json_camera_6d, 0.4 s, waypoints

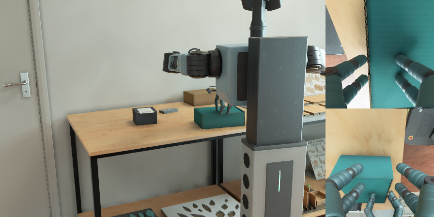R 480 -33 1939, -42 90 11, 23 23 -95, 50, tips 19 -33 131, 19 33 131, -19 33 131, -19 -33 131. L 312 12 1899, 1 95 31, -18 -30 94, 43, tips 18 32 130, 19 -27 130, -19 -27 130, -19 34 130. Base. Camera 545, -3 -97 -23
{"right": {"position": [0.480, -0.033, 1.939], "rotation": [0.880, 0.369, 0.300, 0.229, 0.225, -0.947], "gripper": 0.050, "thumb": [0.019, -0.033, 0.131], "index": [0.019, 0.033, 0.131], "middle": [-0.019, 0.033, 0.131], "ring": [-0.019, -0.033, 0.131]}, "left": {"position": [0.312, 0.012, 1.899], "rotation": [-0.984, 0.060, -0.165, -0.175, -0.301, 0.937], "gripper": 0.043, "thumb": [0.018, 0.032, 0.130], "index": [0.019, -0.027, 0.130], "middle": [-0.019, -0.027, 0.130], "ring": [-0.019, 0.034, 0.130]}, "base": [0.000, 0.000, 0.000]}

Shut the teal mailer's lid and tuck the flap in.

{"right": {"position": [0.480, -0.033, 1.939], "rotation": [0.879, 0.371, 0.299, 0.229, 0.220, -0.948], "gripper": 0.050, "thumb": [0.019, -0.033, 0.131], "index": [0.019, 0.033, 0.132], "middle": [-0.019, 0.033, 0.131], "ring": [-0.019, -0.034, 0.132]}, "left": {"position": [0.311, 0.015, 1.899], "rotation": [-0.985, 0.058, -0.164, -0.174, -0.302, 0.937], "gripper": 0.067, "thumb": [0.018, 0.041, 0.131], "index": [0.019, -0.041, 0.131], "middle": [-0.019, -0.041, 0.131], "ring": [-0.019, 0.045, 0.131]}, "base": [0.000, 0.000, 0.000]}
